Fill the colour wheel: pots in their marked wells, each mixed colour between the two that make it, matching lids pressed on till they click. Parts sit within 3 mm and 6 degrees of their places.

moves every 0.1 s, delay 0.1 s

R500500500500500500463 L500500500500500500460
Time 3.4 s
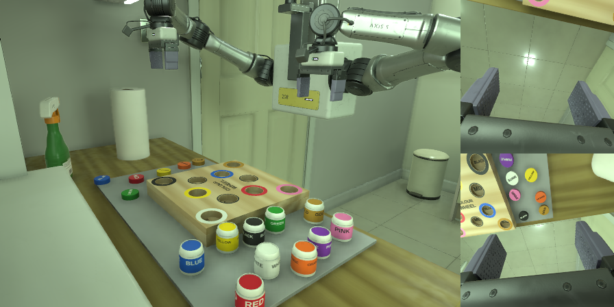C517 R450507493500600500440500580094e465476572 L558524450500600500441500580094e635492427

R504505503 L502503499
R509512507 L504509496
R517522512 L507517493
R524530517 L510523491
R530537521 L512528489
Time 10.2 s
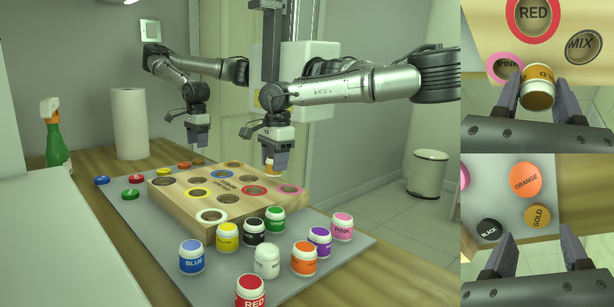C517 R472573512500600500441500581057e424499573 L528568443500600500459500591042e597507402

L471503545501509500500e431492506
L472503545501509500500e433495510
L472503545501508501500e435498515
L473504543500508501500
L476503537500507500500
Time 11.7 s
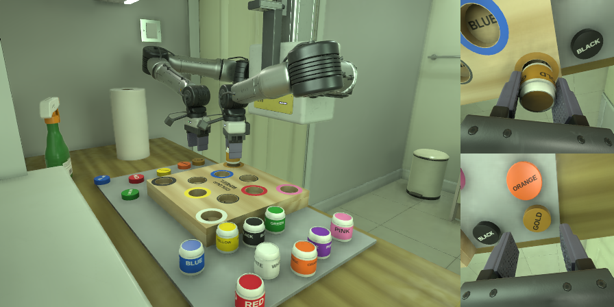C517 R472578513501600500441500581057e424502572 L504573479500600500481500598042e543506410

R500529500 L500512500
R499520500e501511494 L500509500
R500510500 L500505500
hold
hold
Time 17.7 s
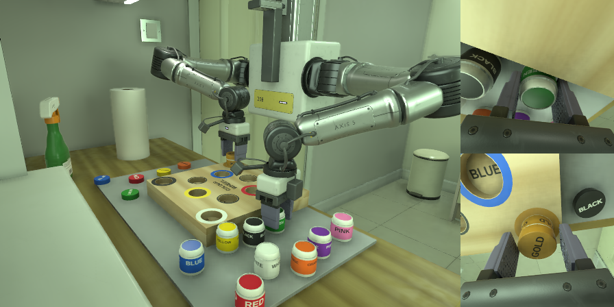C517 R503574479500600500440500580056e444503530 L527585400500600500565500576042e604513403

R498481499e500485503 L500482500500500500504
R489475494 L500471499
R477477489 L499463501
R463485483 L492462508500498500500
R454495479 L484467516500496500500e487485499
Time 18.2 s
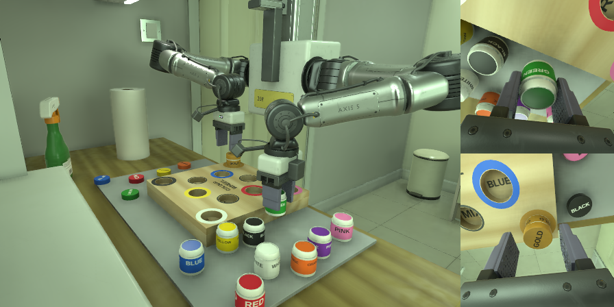C517 R498564476500600500440500580056e443498532 L526572400500600500565501576042e606510404

R450502477e494506508 L475480525500493500500e475486496
R450504476 L470491531500491500500
R450503476 L468501534501491500500
R450506477 L467505535501491500500
R450506477 L467506535500491500500
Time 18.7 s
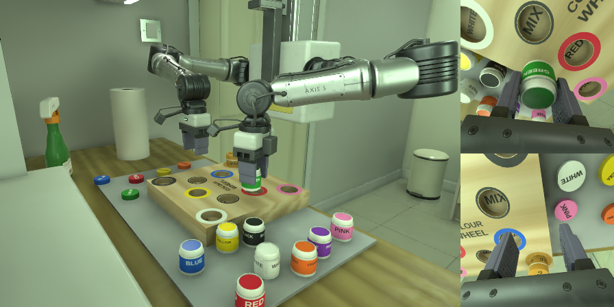C517 R473565463500600500440500580056e440501536 L512566414500600500554500584042e594505402

R451507476e504511492 L467505534500491500500
R451508476e507511488 L468505533500491500500
R452510476e510514484 L468505533500491500500
R453515477e513519481 L468505534500491501500
R455520478e518523477 L467505534501491501500e457499510
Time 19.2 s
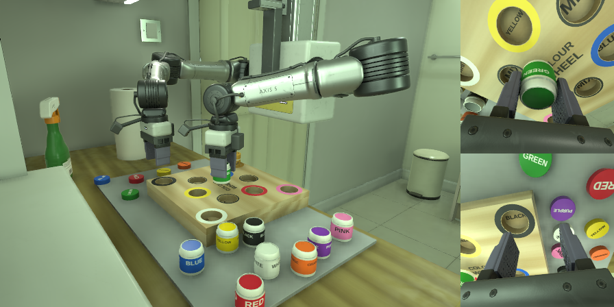C517 R448569450501600500440500580056e442508531 L495569430501600499540500592042e572504402

R462526481 L470504532501491501500e459498512
R470529484 L474504528500492500500
R482529490 L480504522500494500500
R492523495 L485502516500496500500
R498514498 L492501508
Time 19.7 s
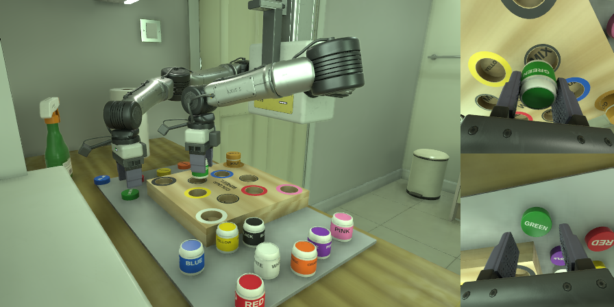C517 R433582442501600500440500580056e453520520 L481571444500600500527500596042e552504407

L497500503
R500500499
hold
R500501499
R500507499 L500504499
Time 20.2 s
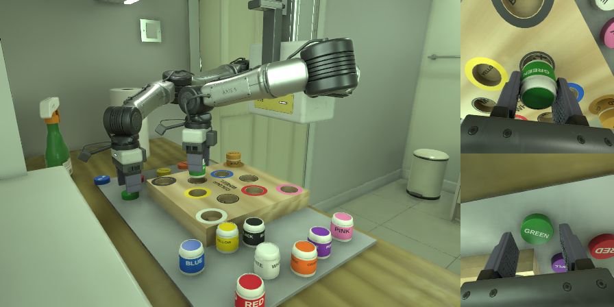C517 R432584442500600500440500580056e454523519 L480571446500600500526500597042e549504408

R500514499 L500509498
R501516500 L500513499
R501513500500500500483 L500514500
R499506500 L500512500
L500509500
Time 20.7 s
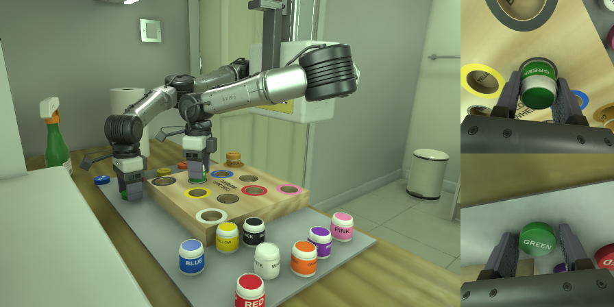C517 R433590442500600500440500580056e456526518 L480576445500600500526500596042e549507408

R500500500 L500505500
hold
hold
R500500500500500500490 L500500500500500500512
hold
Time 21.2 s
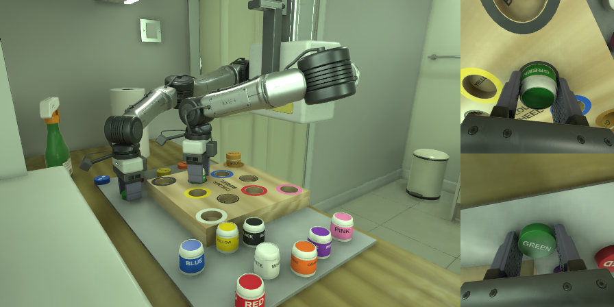C517 R433590442500600500440500580045e457527518 L480578445500600500526500597042e549508408

hold
hold
hold
hold
R500499500 L500499500
R500494500 L500491500
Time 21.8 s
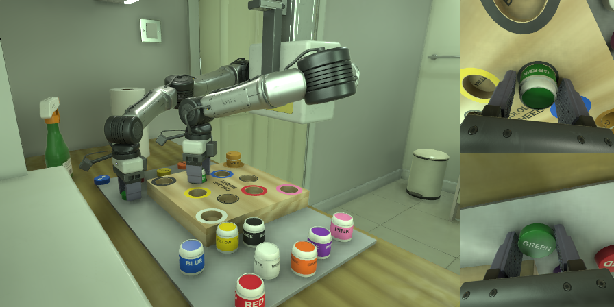C517 R433590442500600500440500580045e457527518 L480578445500600500526500597054e549508408

R500488500 L500480500e504487499
R500479500 L499467499e506480499
R502473499 L499461495500499500500e508478499
R508470500 L500471478500498500500
R516472501e489478508 L501488459500497500500
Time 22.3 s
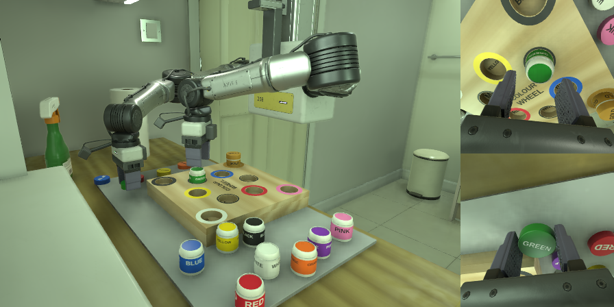C517 R433581442500600500440500580045e454522519 L480565444500600500525500597054e550502408

R523477501e490477508 L502501448500496500500
R528482501e493482507 L502506447500495500500
R530486502 L502508446500495500500
R532489502 L501509446500496500500
R533492501 L501510447500496500500
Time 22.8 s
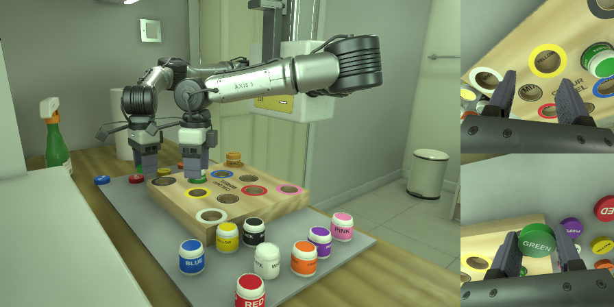C517 R446571443500600500440500580045e449512523 L481566418500600500518500598054e560503405

R534494501 L501510447500495500500
R534495502 L501510447499495500500e501507499
R534496502 L501509447499496500500e497506500
R533496502 L501510448499496500500e495507501
R533497501 L501510449500496500500e491509502
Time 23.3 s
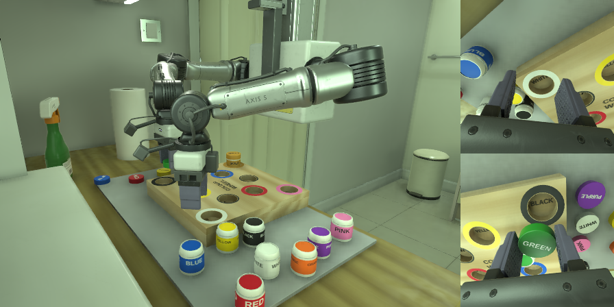C517 R463568444500600500440500580045e449509524 L483571391500600500511500599054e562507404

R532498501 L500510452499496500500e487511503
R529499501 L500510457499496500500e485511504
R522500501 L500509467e486510504
R515502501 L500508476500498501500e489508504
R507501501 L499505488
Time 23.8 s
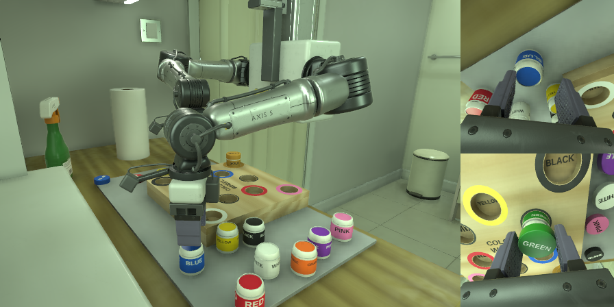C517 R477567445500600500440500580045e451506522 L484575369500600500505500600054e556513405

hold
R500500500 L499500500499500500500
hold
hold
hold
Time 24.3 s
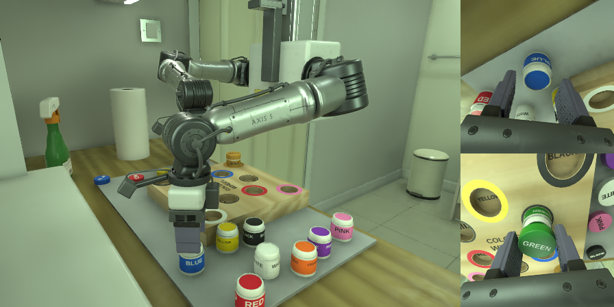C517 R478567445500600500440500580045e452507521 L484576367500600500504500600054e554514406

Re503490498
Re507476497
Re512467494
Re515467493 L500499500
Re517469493
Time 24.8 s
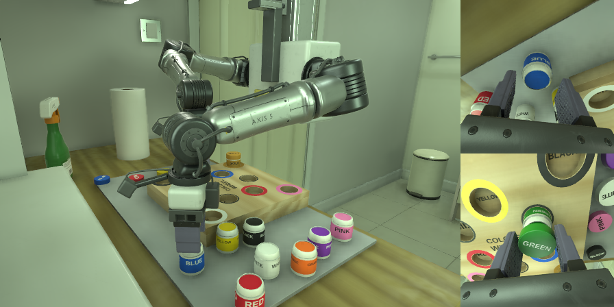C517 R478568445500600500440500580045e454499520 L484576367500600500504500600054e555514406

Re519471492
Re520473493
Re518479493
hold
hold
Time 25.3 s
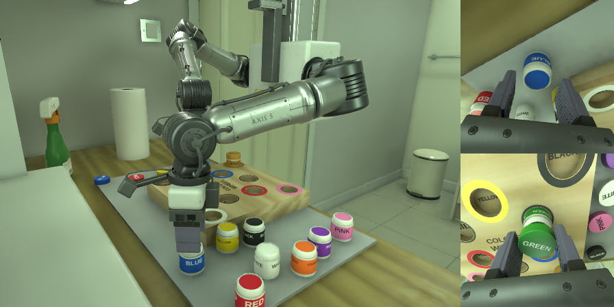C517 R478567445500600500440500580045e464485517 L484576367500600500504500600054e555514406

hold
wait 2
R500505500500501500500 L500507500
R500510500 L499513500
R501515501e493516499 L499518500
R501515500e491519500 L500518500
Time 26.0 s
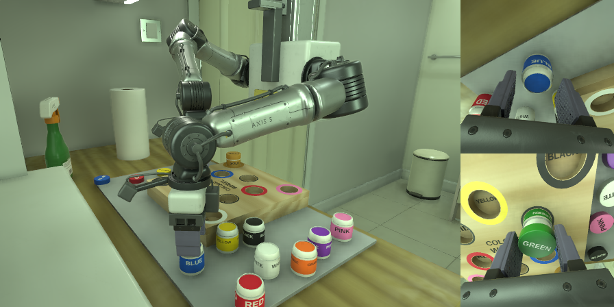C517 R478569445500600500441500581045e464485517 L484579367500600500504500600054e554515406

R500515500e491520500 L500516500
R500512500e494515500 L500511500500500500487
R500507501e495511500
R500503501e496507501
hold
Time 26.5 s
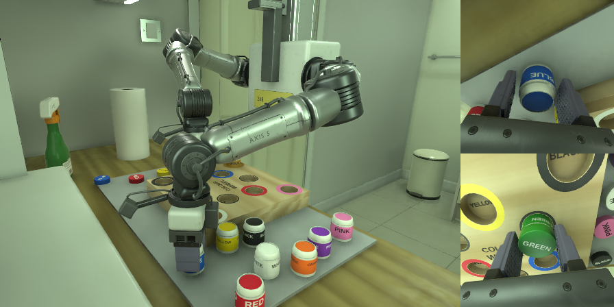C517 R479573445500600500441500581045e460492517 L484585367500600500504500600054e553519406

R500502500500500500512 L500500500500500500490
hold
hold
L500500500500500500494
hold
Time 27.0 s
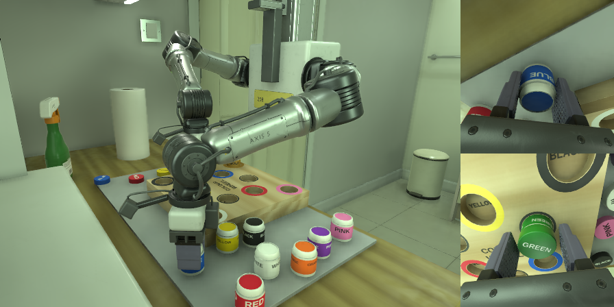C517 R479574445500600500441500581057e460493517 L484585367500600500504500600042e553519406

hold
R500495500 L500495501
R500486500e495499504 L500485503
R495477502e490497509 L501473509500499500500
R486473504e489492512 L503465519
R474478509 L505465532500498500500
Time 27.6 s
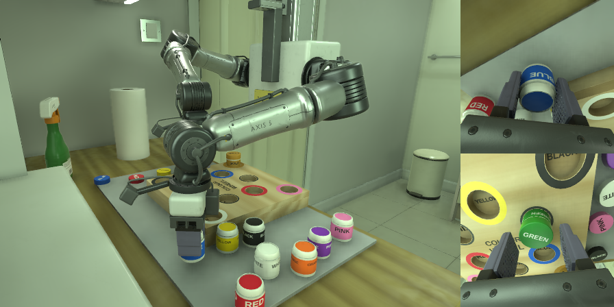C517 R477567446500600500441500581057e458493519 L484578370500600500503500600042e555516406

R462493513 L507471544501497500500
R454507516 L508480553501496500500e521481495
R451513517 L509486557501496500500
R452514516 L509492558501496499500
R452514516e484510516 L510496558501496499500
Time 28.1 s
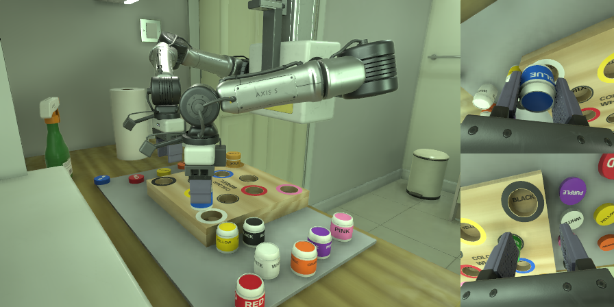C517 R456567452500600500441500581057e448493528 L487566394499600499497501600042e566505403

R452515516 L509499559501496500500
R451514516 L509501559500495500500
R452515516 L509503559500495500500
R452514516 L509503559501496500500e490496503
R453515515 L509504558501496500500e486495504
